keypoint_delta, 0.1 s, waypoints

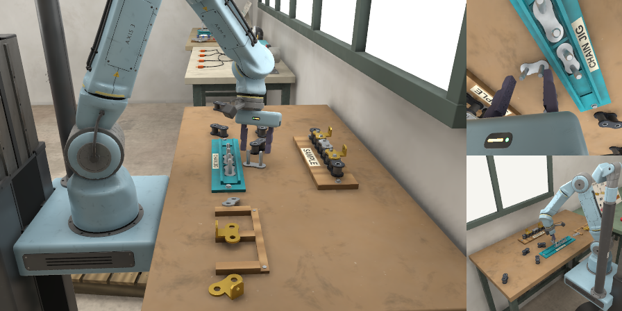R 30 372 911, -8 97 -24, -95 0 31, 49. Camera 422, 0 40 92, 100 0 0

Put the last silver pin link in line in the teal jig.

R500512500500500499500500501
